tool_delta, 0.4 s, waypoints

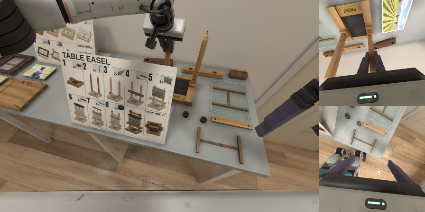R 308 278 134, 0 100 0, 100 0 1, 128. L 39 306 528, 16 82 55, -96 0 29, 19. Base. Head 0 54. Camera 515, 0 81 59, 100 0 0

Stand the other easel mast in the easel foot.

R501500500500500500500 L502499503500500500515 B500500500
